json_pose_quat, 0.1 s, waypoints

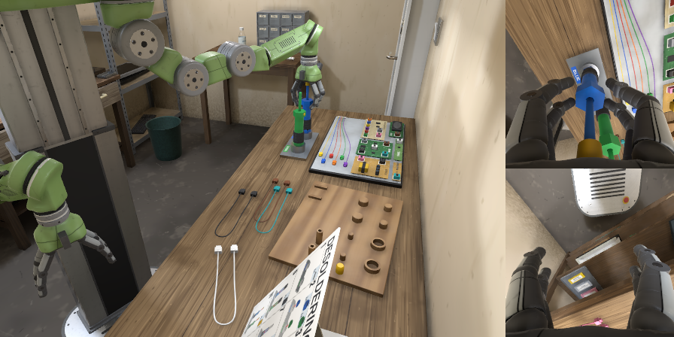R 271 -148 841, 0 0 -100, 9 100 0, 126, tips 18 -74 147, 18 74 147, -18 74 147, -18 -74 147. L 180 790 956, 0 2 -100, 100 9 1, 46, tips 18 31 147, 18 -31 146, -18 -31 147, -18 31 147. Base. Camera 959 -232 1427, -63 58 -51, 69 72 -3
{"right": {"position": [0.271, -0.148, 0.841], "rotation": [0.000, 0.043, 0.999, 0.002], "gripper": 0.126, "thumb": [0.018, -0.074, 0.147], "index": [0.018, 0.074, 0.147], "middle": [-0.018, 0.074, 0.147], "ring": [-0.018, -0.074, 0.147]}, "left": {"position": [0.180, 0.790, 0.956], "rotation": [0.005, -0.675, -0.738, -0.009], "gripper": 0.046, "thumb": [0.018, 0.031, 0.147], "index": [0.018, -0.031, 0.146], "middle": [-0.018, -0.031, 0.147], "ring": [-0.018, 0.031, 0.147]}, "base": [0.000, 0.000, 0.000]}

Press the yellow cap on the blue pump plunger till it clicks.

{"right": {"position": [0.272, -0.144, 0.841]}, "left": {"position": [0.180, 0.790, 1.026], "rotation": [0.003, -0.675, -0.737, -0.001], "gripper": 0.030, "thumb": [0.018, 0.023, 0.147], "index": [0.018, -0.022, 0.146], "middle": [-0.018, -0.022, 0.147], "ring": [-0.018, 0.022, 0.147]}}
